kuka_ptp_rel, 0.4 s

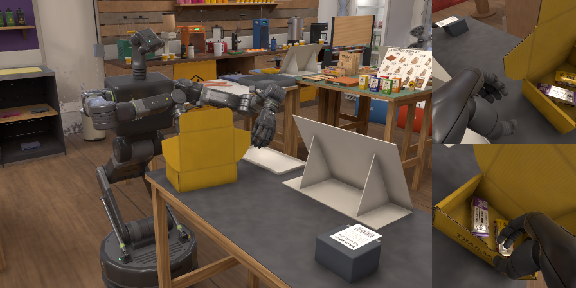R joints 102 13 -87 110 58 -100 99, 463 35 96, 0 0 -100, 100 -9 0, 20, tips 15 30 124, 24 66 125, 6 65 125, -10 40 66, -21 39 59. L joints 80 47 -46 74 98 -80 4, 595 245 140, -25 -43 -87, -89 46 3, 44, tips 15 -17 124, 21 -76 125, 4 -76 125, -13 -77 121, -28 -79 109. Torso joints 187. Base. Camera 1795 -678 643, -80 50 -32, 53 84 -2

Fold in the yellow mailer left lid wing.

R: PTP_REL {A1 -2.33, A2 -0.09, A3 -3.62, A4 0.17, A5 -3.43, A6 2.33, A7 1.94}
R: GRIP(11.4)
R: SET_thumb({thumb_x 0.1, thumb_y 2.9, thumb_z 0.1})
R: SET_index({index_x 0.1, index_y -3.0, index_z 0.3})
R: SET_middle({middle_x 0.0, middle_y -3.8, middle_z 0.5})
R: SET_ring({ring_x 0.2, ring_y 0.0, ring_z 0.9})
R: SET_little({little_x -0.3, little_y 0.0, little_z -0.1})
L: PTP_REL {A1 3.40, A2 -7.05, A3 -0.01, A4 -13.20, A5 -0.02, A6 -0.10, A7 3.45}
L: GRIP(44.5)
